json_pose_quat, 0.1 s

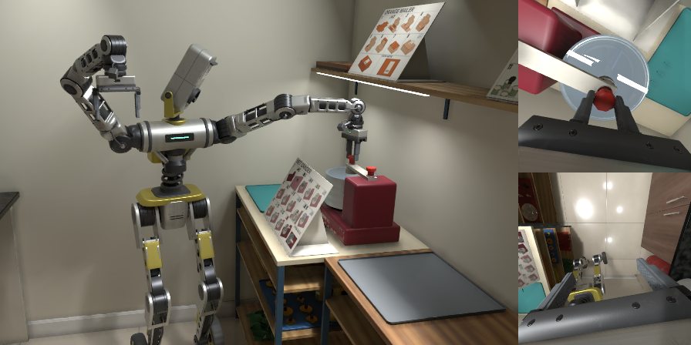R 402 -280 518, 0 0 -100, 0 -100 0, 110. L 378 656 293, 0 0 -100, -100 0 0, 36. Base. Camera 1892 -513 749, -86 42 -27, 43 90 2
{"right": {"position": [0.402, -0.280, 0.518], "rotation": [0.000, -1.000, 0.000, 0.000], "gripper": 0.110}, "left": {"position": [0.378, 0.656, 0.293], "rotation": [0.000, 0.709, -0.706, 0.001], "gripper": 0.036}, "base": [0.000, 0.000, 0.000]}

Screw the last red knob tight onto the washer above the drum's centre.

{"left": {"position": [0.377, 0.656, 0.294], "rotation": [-0.003, 0.681, -0.733, 0.002], "gripper": 0.026}}
